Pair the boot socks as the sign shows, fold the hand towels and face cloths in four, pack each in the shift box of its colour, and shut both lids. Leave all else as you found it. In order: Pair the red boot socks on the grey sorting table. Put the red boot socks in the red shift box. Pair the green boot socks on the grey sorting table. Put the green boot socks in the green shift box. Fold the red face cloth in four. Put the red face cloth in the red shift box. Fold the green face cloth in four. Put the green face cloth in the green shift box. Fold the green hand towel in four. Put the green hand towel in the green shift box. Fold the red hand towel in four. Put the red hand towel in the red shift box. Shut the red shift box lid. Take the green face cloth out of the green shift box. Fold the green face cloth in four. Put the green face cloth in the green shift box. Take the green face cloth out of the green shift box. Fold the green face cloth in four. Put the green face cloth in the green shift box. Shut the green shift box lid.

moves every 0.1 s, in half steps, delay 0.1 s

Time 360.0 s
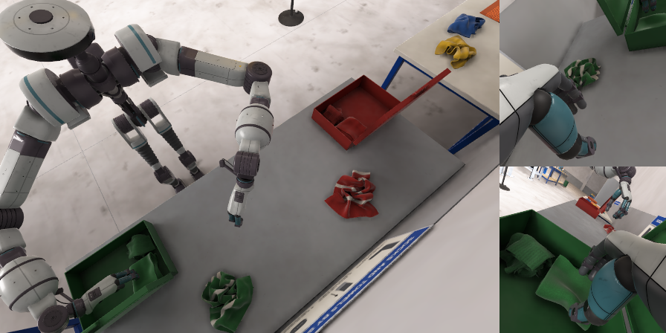C565 R349769249525595518577469556055t522520653i530596654m506596654e243706300 L469742316499600500523500597056t521480653i530405654m506404655e491697452

R500486500497500504500
R500472502495500507500
R499456504490500513500e489464494
R501452506488500517500
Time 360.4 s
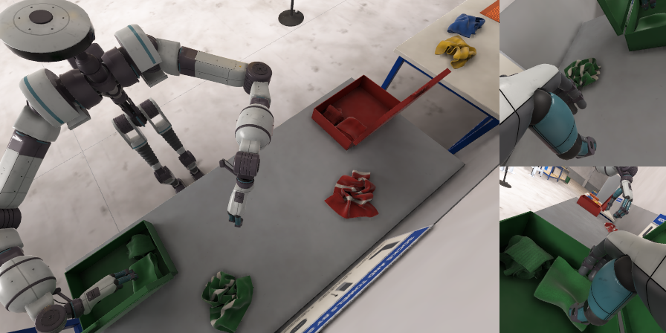C565 R349764249520597514578476558055t522520653i530596654m506596654e242702300 L469742316499600500523500597056t521480653i530405654m506404655e491697452

R501446504487502519500
R501452506487504521500
R503452508487508521500
R505454509489512519500
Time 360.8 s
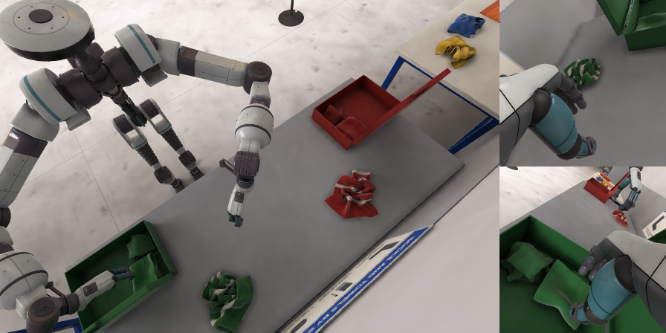C565 R348753250505600504582493556055t522520653i530596654m506596654e240694299 L469742316499600500523500597056t521480653i530405654m506404655e491697452

R507458511489514519500
R511460511489512519500
R511466511489510519500
R509474509490510517500e505476493
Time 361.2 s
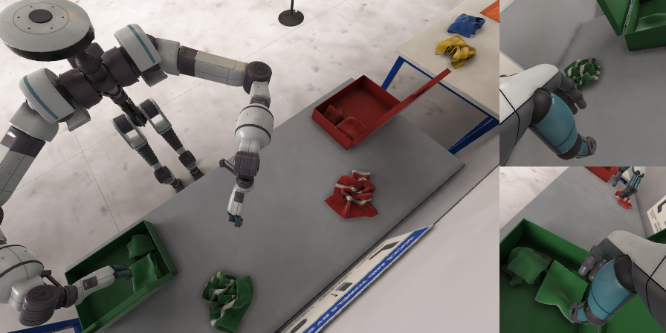C565 R349745252491600496587510548055t522520653i530596654m506596654e239690298 L469742316499600500523500597056t521480653i530405654m506404655e491697452

R507482509492508511500
R505486507495506507500
hold
hold
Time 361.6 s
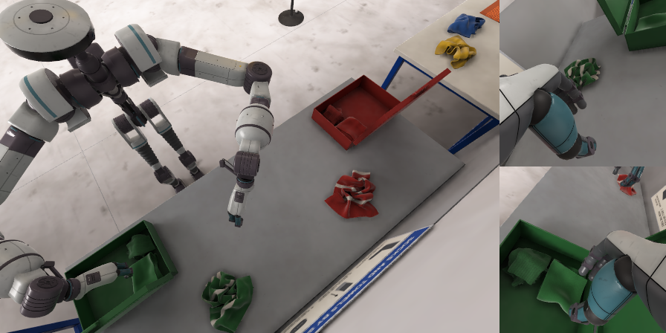C565 R350742253485598492588518544055t522520653i530596654m506596654e240687297 L469742316499600500523500597056t521480653i530405654m506404655e491697452

hold
hold
R513496512500506500500 L500500500500498500500
R529490526500514498500 L498500500500494500500
R545486540501524496500 L498502498500490500500
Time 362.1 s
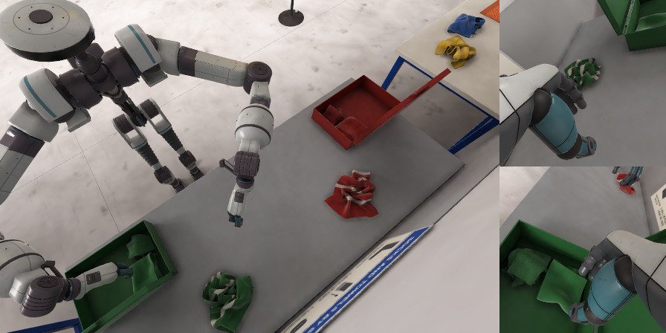C565 R352742254484598493590517541055t522520653i530596654m506596654e240687297 L469742316499600500522500597056t521480653i530405654m506404655e491697452

R552486547501530496500 L498502498500488500500
R556488550501532496500 L497502496500488500500
R556490548501532494500 L497502496498488498500
R555492544501530494500e509496495 L497504494500490498500
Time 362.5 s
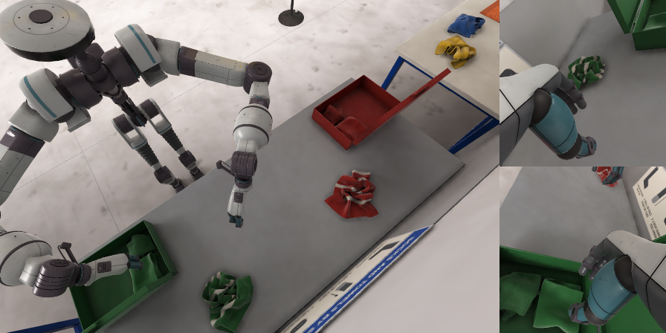C565 R363739265485599496597515520055t522520653i530596654m506596654e241687297 L468742315499600500514500599056t521480653i530405654m506404655e491698452

R551492541501530494500 L495502493500490500500
R547492539501532496500 L495502491500488500500
R546496536501532496500 L495502493498488500500
R544498532501532494500 L495502491498488500500
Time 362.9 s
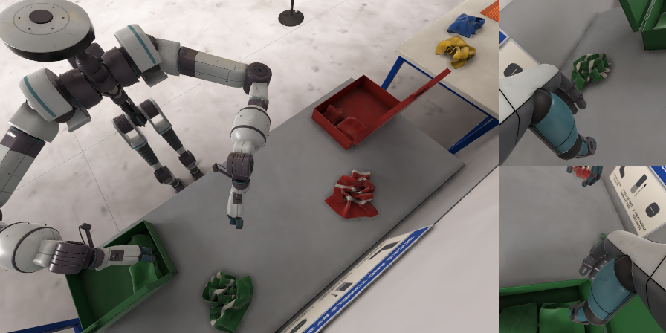C565 R374737274488599500599512497055t522520653i530596654m505596654e244687295 L467743314499600500505500600056t521480653i530405654m506404655e491698451

R542498530501532494500 L495502491500488498500
R541500526501532496500 L493502489502488498500
R540502519500532498500 L494502487502488500500
R545506512500532500500 L496502485504488501500
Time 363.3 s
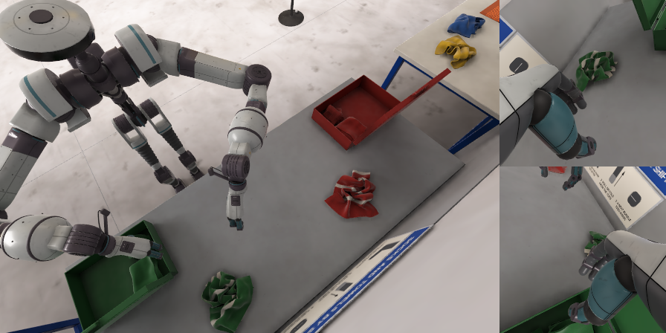C565 R383737280491600503596509473055t522520653i530596654m505596654e250689293 L466743312500600501496499600056t521480653i530405654m506404655e490699448

R550506505498532500500e548506484 L498502484504488501500
R555508493498530500500e557506483 L499502478504488501500
R559510484498530500500 L499504476504488501500
R562512476500532500500 L500502472502488498500
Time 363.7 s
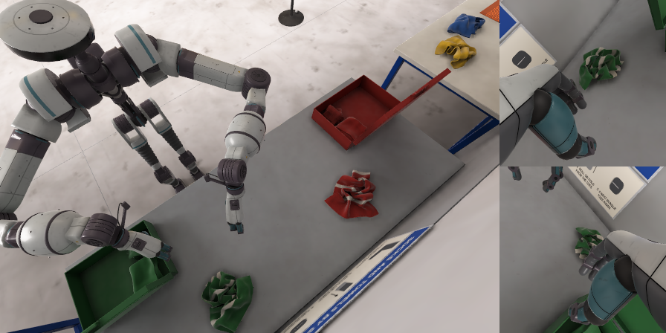C565 R394738280492600505587509451055t522520653i530596654m505596654e262691290 L466744308499600504487496599056t521480653i530405654m506404655e489699442

R565514468500532500500 L500502472504488499500e493494465
R565516462498532500500 L500502470504488501500e491492462
R566518458498532502500 L500502468504488501500
R558518459498528502500 L500502472502490500500
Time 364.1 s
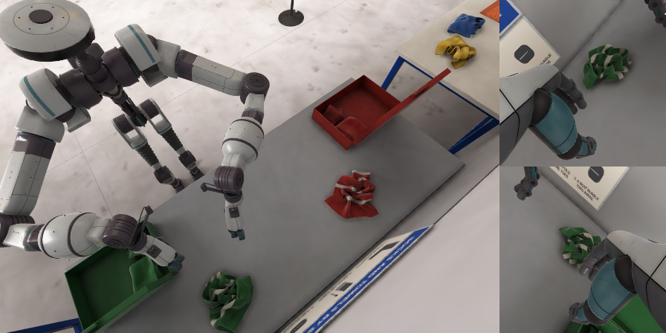C565 R410742272494600507570510430055t522520653i530596654m505596654e279694288 L466744301498600507477493597056t521480653i530405654m506404655e487698434

R549518462498524500500 L499502474502492500500
R536512468498518500500 L501500480502494498500
R523508479498512500500 L500498486500494498500
R509504489
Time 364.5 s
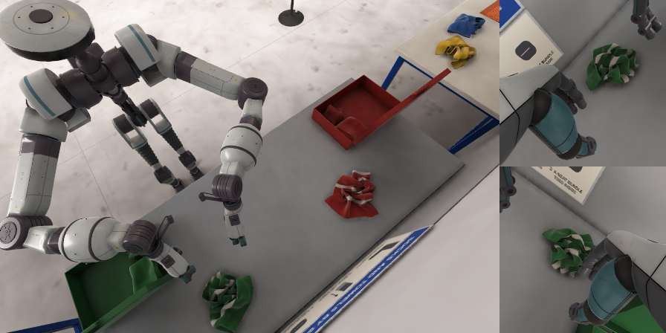C565 R418744266494599508561510421055t522520653i530596654m505596654e289697288 L466745296497600509473491596056t521480653i530405654m506404655e485698429

R502502498498502500500 L498500500500500500500
hold
hold
hold
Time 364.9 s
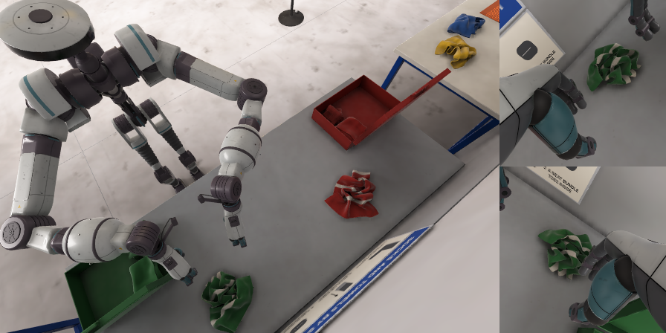C565 R419745265495600507559509420055t522520653i530596654m505596654e290697288 L466745296498600508472491596056t521480653i530405654m506404655e485698429

R498500498 L498502500
R496500497 L496500499 B501502500
R492500499e492492499 L492500499 B502503500
R492500501 L492500499 B503504500
R490500499 L490502501 B503505500
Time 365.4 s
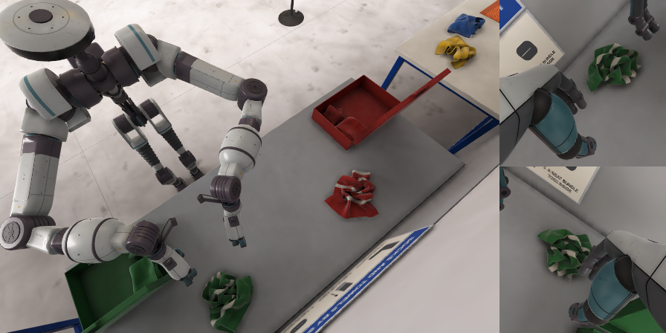C565 R418744265495600507559509420055t522520653i530596654m505596654e289696287 L466744296498600508472491596056t521480653i530405654m506404655e486698428

R486502500 L486502500 B504506499
R484500500 L482500500 B505507499
R482498498 L480498497 B505509499
R478502497 L480500497 B505510500
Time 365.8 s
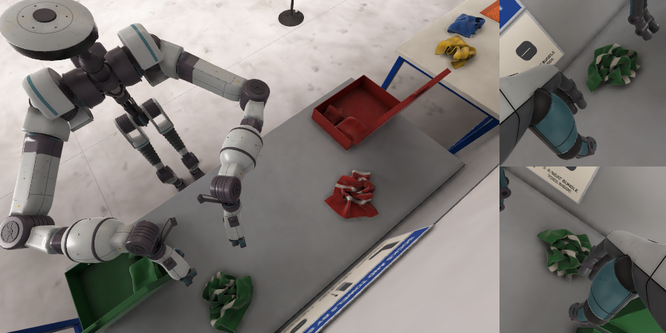C565 R418744265495600507559509420055t522520653i530596654m505596654e289696288 L465744296498600508472491596056t521480653i530405654m506404655e489699427

R478500499 L480500499 B506510500
R476500499 L476500499 B507510500
R474500497 L472500498 B508511499
R470502496 L470502496 B508513499
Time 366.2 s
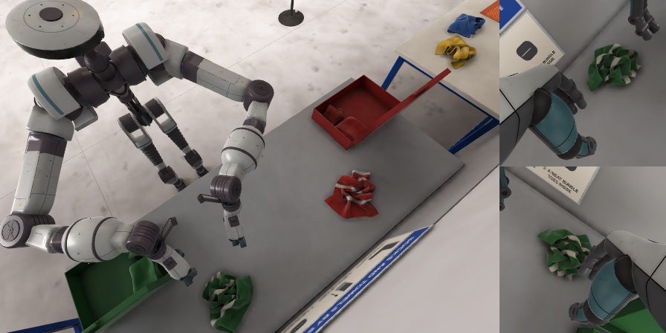C565 R418745265495600507559509420055t522520653i530596654m505596654e289696289 L465745296498600508472491596056t521480653i530405654m506404655e494699426

R472500498 L470500496500498500500 B508513499
R470500500 L472500500e497498490 B508513499
R470498500500498500500 L470498500e497496490 B509514499
R466500498 L468498498e496500487 B509514499
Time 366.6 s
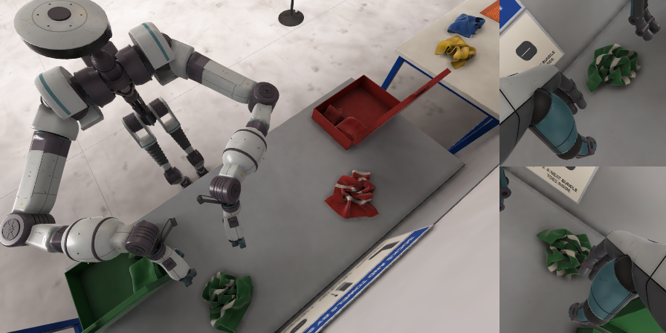C565 R418745265495600507559509420055t522520653i530596654m505596654e289696290 L465745296498600508472491596056t521480653i530405654m506404655e499699424

R468500496 L466500496e494502487 B509514499
R468502496 L466504498 B509514499
R468498498 L466500498 B509515499
R466500500e467490506 L468500500 B509515499
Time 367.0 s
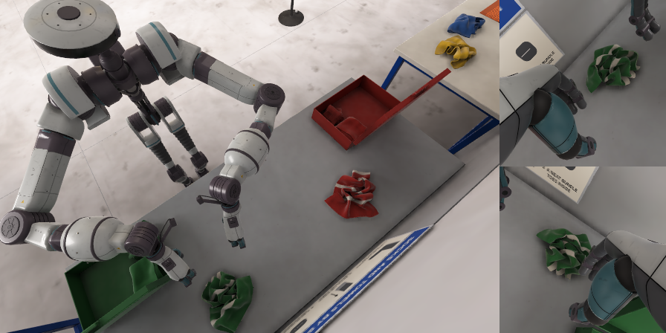C565 R418744264495600507559509420055t522520653i530596654m505596654e289695292 L465745295498600508472491596056t521480653i530405654m506404655e505700421

R466500498e467488506 L468500498 B509514499
R470498498 L468500498 B509514499
R468502496 L468502498 B508514499
R470502496 L470500498 B508513500
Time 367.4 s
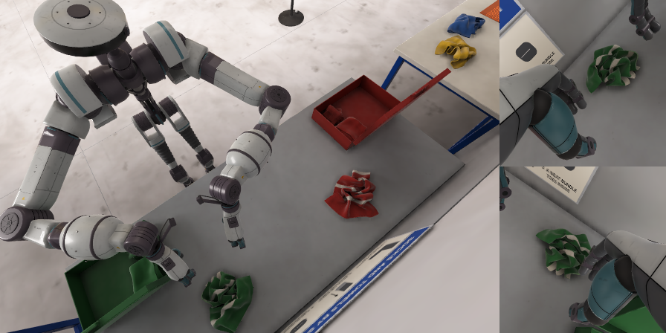C565 R418745264495600507559509420055t522520653i530596654m505596654e289693294 L464745295498600508472491596056t521480653i530405654m506404655e511701418

R472500498 L472498498 B508512500
R474498501 L472498498 B508512499
R474500497 L474502499 B507511499
R476500497 L476502499 B506510499
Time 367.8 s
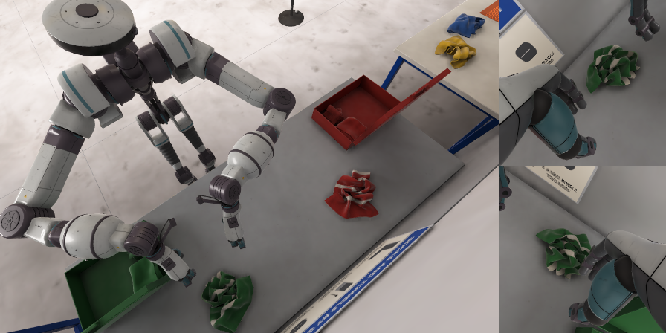C565 R417745264495600507559509420055t522520653i530596654m505596654e289692297 L464745295498600508473491596056t521480653i530405654m506404655e515702416

R478500499 L478500499 B506510500
R478498499 L478498499 B506509499
R482500500 L482498498 B505508499
R486502498 L486500498 B504507500
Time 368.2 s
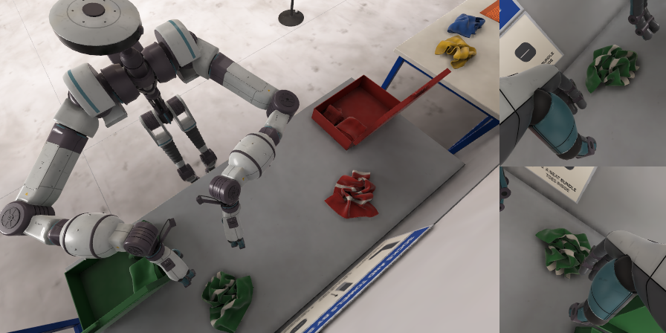C565 R417744264495600507559509419055t522520653i530596654m505596654e289691298 L464745295497600508473491596056t521480653i530405654m506404655e518702414

R486500498 L488500498e499494494 B503505500
R490498499 L490500499 B503504500
R492500499 L490498499 B502503500
R494502499 B501502500
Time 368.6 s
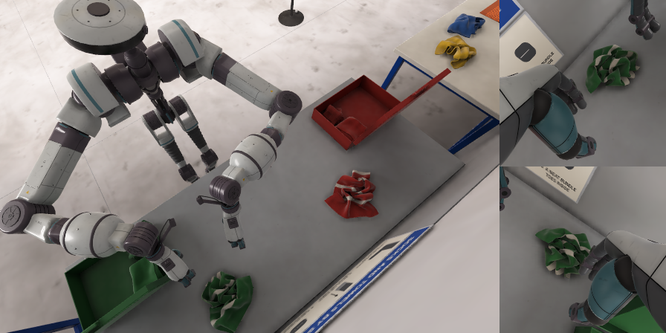C565 R417744264495600507559509420055t522520653i530596654m505596654e289691299 L464744295498600508473491596056t521480653i530405654m506404655e520702413

hold
hold
L498500500
hold
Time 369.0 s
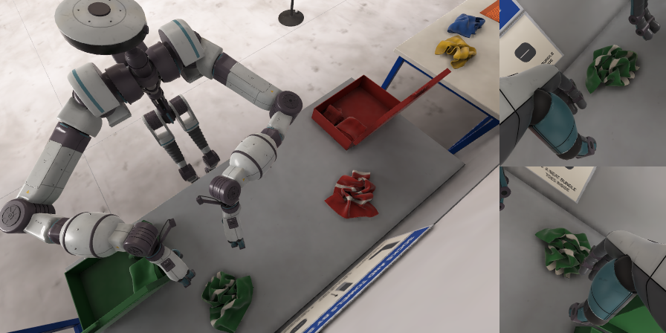C565 R417745264495600507559509419055t522520653i530596654m505596654e289691299 L464745295498600508473491596056t521480653i530405654m506404655e520702413

hold
hold
L504502486500502500500t500497500i500502500m500503500
L506506473498504500500t500495500i500504500m500505500
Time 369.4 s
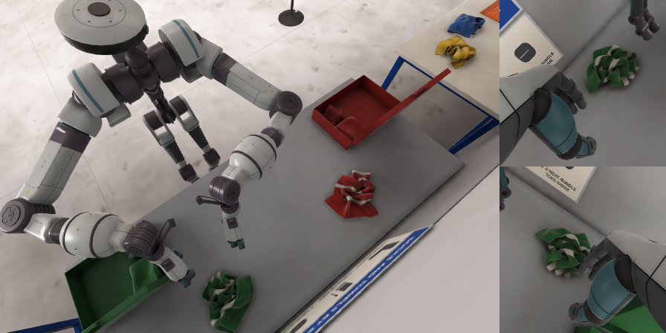C565 R417745264495600507559509419055t522520653i530596654m505596654e289691299 L464745294498600508473491596055t521480653i530405654m506405655e520702412

L510510457496508499500i500504500
L513516449496510499500i500502500m500501500
L511518445496510499500t501489498i500507499m500504499
L511520445494510499500t500499500i500501500m500501500
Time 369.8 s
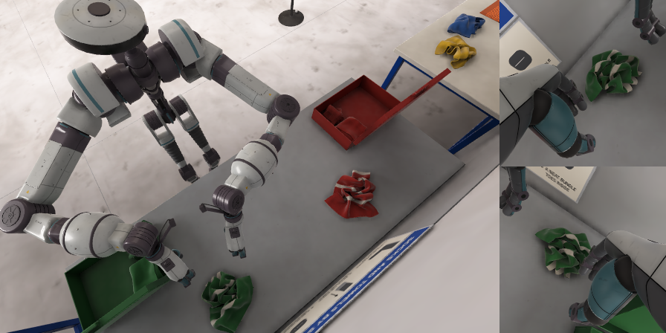C565 R417745264495600507559509419055t522520653i530596654m505596654e289691299 L467748282499600506480494598040t522471652i530411654m506410654e516703407

L513520445494510499500t500495499i500504499m500503499e483502478
L513522447494508499500t499505501i500497501m500499500e483502476
L513524447494508499500e481506477
L511530447494510499500e479512477
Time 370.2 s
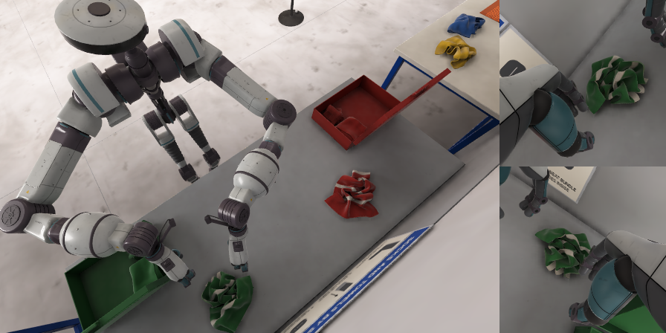C565 R417745264495600507559509419055t522520653i530596654m505596654e289691299 L469753272499600504486496599043t521473653i530410655m506410654e512704402

L511526447494510499500e477508477
L511528449494510499500
L510530451494510499500
L510536451496510499500
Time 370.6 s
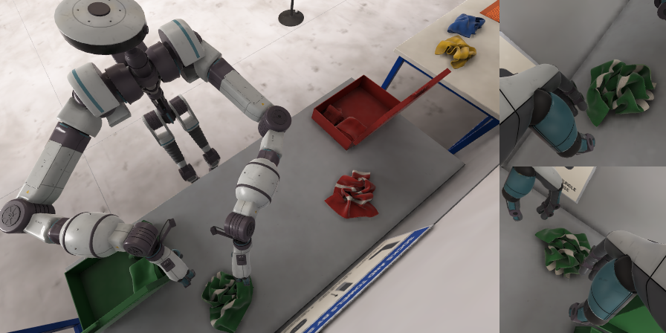C565 R417745264495600507559509419055t522520653i530596654m505596654e289691299 L472759260500600500494500600045t521475653i530409655m506410654e506706396

L510538453496508499500
L510538455496508499500
L507536461498508500500
L506532469498506500500
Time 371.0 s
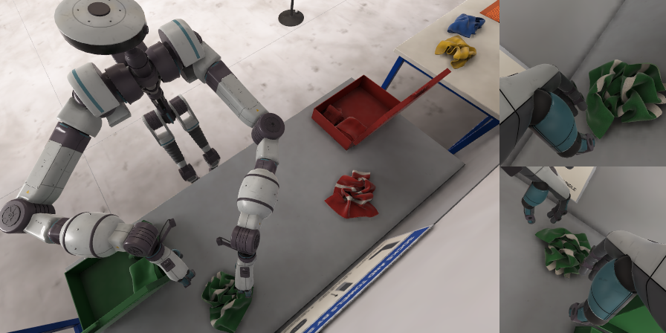C565 R417745264495600507559509419055t522520653i530596654m505596654e289691299 L474767250499600499501501600045t521475653i530409655m506410654e499708389

L505526476498504500500
L504518484
L503508490498502498500
hold
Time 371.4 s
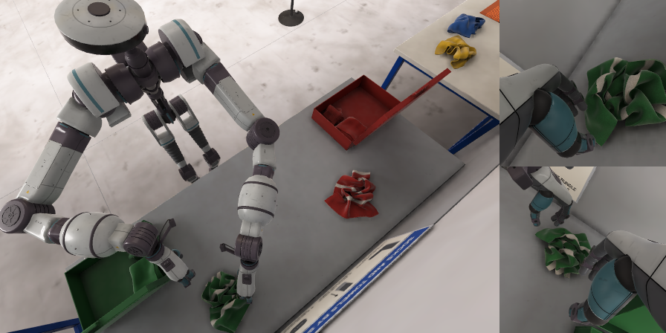C565 R417745264495600507559509419055t522520653i530596654m505596654e289691299 L475771247500600499503501600045t521475653i530409655m506410654e495709386

L498500500498500500500
hold
hold
L500508500500502500500
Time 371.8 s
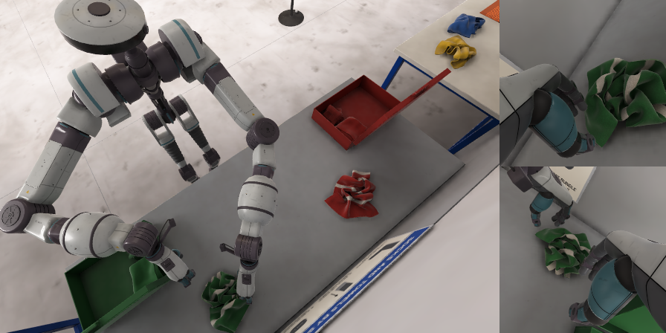C565 R417745264495600507559509419055t522520653i530596654m505596654e289691299 L475771247500600498503502600045t521475653i530409655m506410654e495709386

L500516498500504500500
L499526496500506500500e493504495
L499532496500506500500
L497534496500508500500
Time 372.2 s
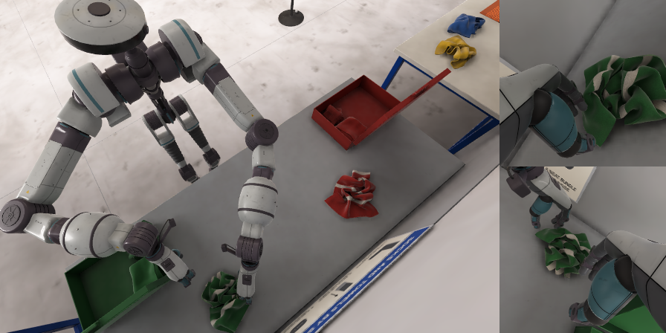C565 R417745264495600507559509419055t522520653i530596654m505596654e289691299 L475777246500600498507502600045t521475653i530409655m506410654e494711385

L499534496500508500500
L499530496498506500500
L498528498498506500500
L498520500
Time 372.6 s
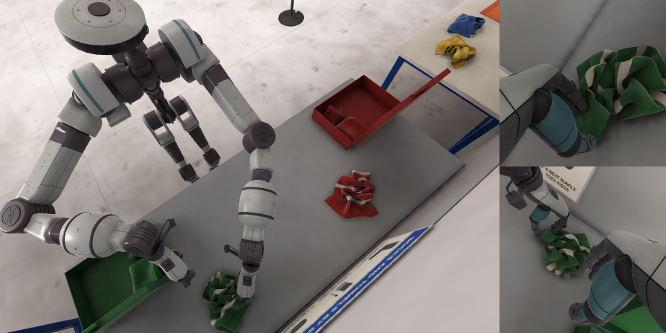C565 R417745264495600507559509419055t522520653i530596654m505596654e289691299 L474782245500600498512502599045t521475653i530409655m506410654e491714384

L498514498500502500500
L498508500500502500500
L500504500
hold
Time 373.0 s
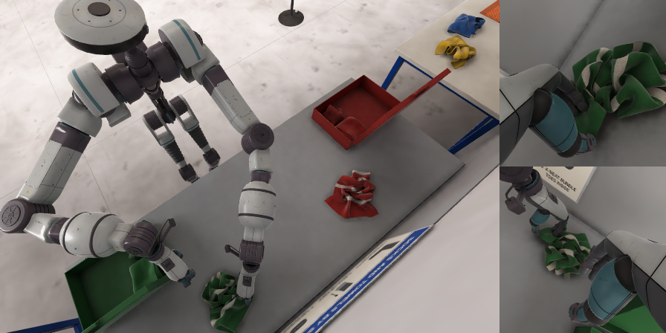C565 R417745264495600507559509419055t522520653i530596654m505596654e289691299 L474784245500600497513503599045t521475653i530409655m506410654e490715384

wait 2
L500504500m500499501
L500506500
hold
L500506500
hold
L502508500
L502508500502500500500m499499500
